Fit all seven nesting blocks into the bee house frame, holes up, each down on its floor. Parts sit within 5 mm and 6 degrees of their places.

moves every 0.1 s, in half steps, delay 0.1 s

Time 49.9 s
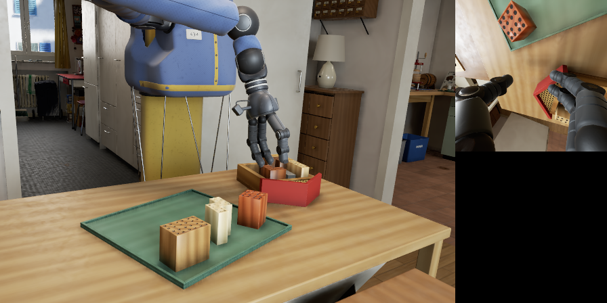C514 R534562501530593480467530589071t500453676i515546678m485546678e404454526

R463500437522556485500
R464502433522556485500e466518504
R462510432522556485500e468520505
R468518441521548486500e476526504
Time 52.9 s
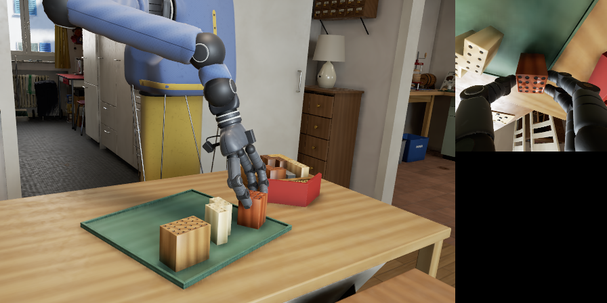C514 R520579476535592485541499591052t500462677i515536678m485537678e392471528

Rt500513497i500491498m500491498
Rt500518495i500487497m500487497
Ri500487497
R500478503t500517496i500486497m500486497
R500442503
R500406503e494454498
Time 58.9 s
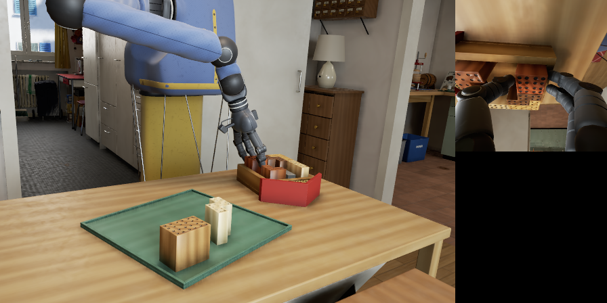C514 R527578559535592517459499591067t500454677i515542677m485544678e394472527

hold
R500480503i500499500m500501500
R500446503i500496500
R495426483499506502500e483454499
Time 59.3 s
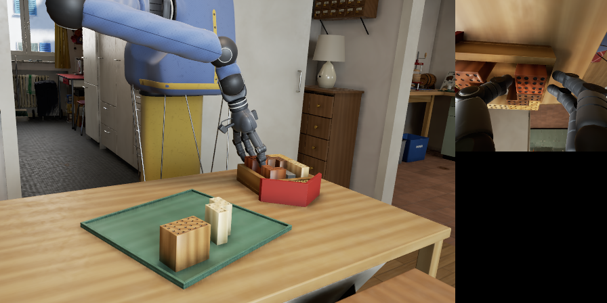C514 R527577559535592517459499591073t500452677i515550678m485545678e394471527

R486428450499518504500e473450502
R478448418501530506500e469460503
R472476398498536506500e468476505
R467496391497542507500e471488505
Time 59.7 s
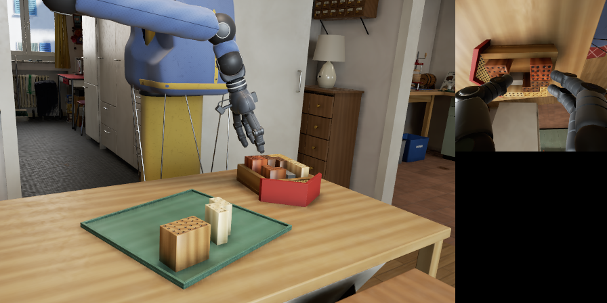C514 R524562549535593512471499596071t500452677i515547678m485546678e389462528

R468498390498546506500e473488504
R468500390496548505500
R469498388493550502500
R468502393494550501500
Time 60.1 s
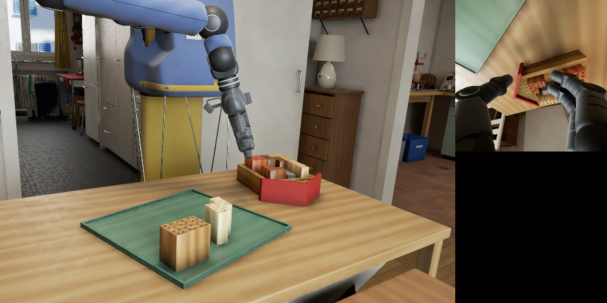C514 R517562523533595499504499600071t500452677i515547678m485546678e383460529

R468500393494552498500
R468502390493552497500e486502504
R468502390494550495500e488498503
R469500391492548494500
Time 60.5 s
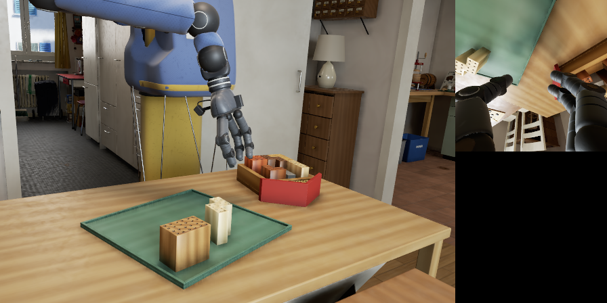C514 R509562495530594483546502589071t500452677i515547678m485546678e379461530

R468502393492546494500
R469500391492544491500
R470508394493540489500
R474518410492532491500e502514501
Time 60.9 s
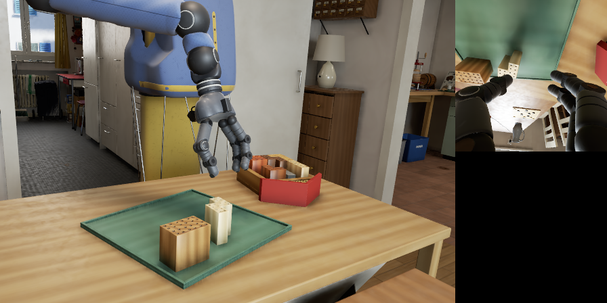C514 R502562471527591470573501568071t500452677i515547678m485546678e378464530

R482534439495524493500
R492534468495514496500
R499522492497506498500
R502502501
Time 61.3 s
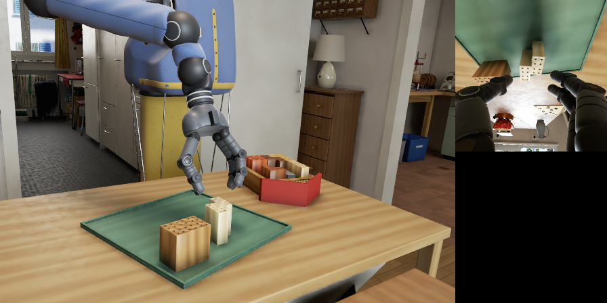C514 R498568458526590464582499557071t500452677i515547678m485546678e378466530

hold
hold
hold
R502520504
